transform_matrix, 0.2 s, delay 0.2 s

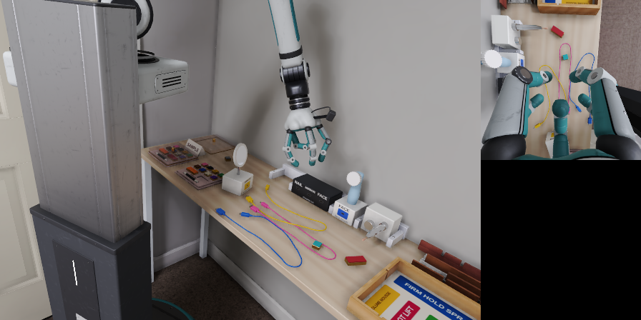R 319 -426 246, -14 -36 -92, -29 91 -31, 49, tips 0 -36 147, 34 -11 147, 24 33 146, 12 -17 93, -39 -12 146. Base. Camera -567 -613 625, 83 38 -42, 45 -89 9
matrix: -0.948 -0.287 -0.135 0.319 -0.223 0.907 -0.358 -0.426 0.225 -0.310 -0.924 0.246; gripper: 0.049; thumb: 0.000 -0.036 0.147; index: 0.034 -0.011 0.147; middle: 0.024 0.033 0.146; ring: 0.012 -0.017 0.093; little: -0.039 -0.012 0.146
base: 0.000 0.000 0.000

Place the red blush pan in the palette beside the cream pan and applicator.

matrix: -0.978 -0.045 -0.204 0.292 0.016 0.957 -0.289 -0.516 0.208 -0.286 -0.935 0.211; gripper: 0.050; ring: 0.012 -0.017 0.094
